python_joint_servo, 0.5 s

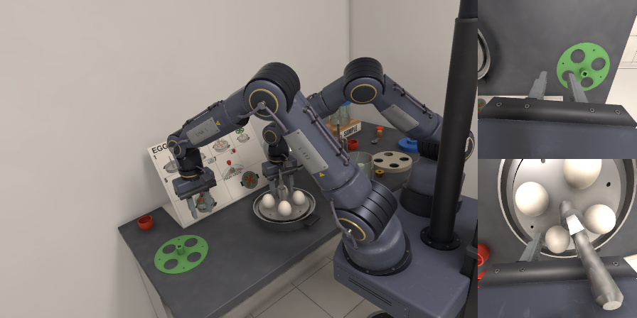R joints -66 65 -46 84 30 58 37, 441 96 58, 0 1 -100, 34 94 1, 54. L joints 3 23 -22 87 -11 63 -27, 462 400 141, 0 0 -100, 15 99 0, 36. Torso joints 516. Camera -281 753 688, 74 -51 -44, -62 -77 -15
right.servo_j([-1.151, 1.139, -0.806, 1.464, 0.530, 1.013, 0.647])
right.gripper.move(0.054)
left.servo_j([0.045, 0.408, -0.383, 1.526, -0.192, 1.105, -0.470])
left.gripper.move(0.036)
torso.move(0.516)

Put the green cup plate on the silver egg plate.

right.servo_j([-1.171, 1.081, -0.834, 1.440, 0.492, 1.091, 0.668])
left.servo_j([0.138, 0.514, -0.374, 1.432, -0.147, 1.074, -0.549])
left.gripper.move(0.044)
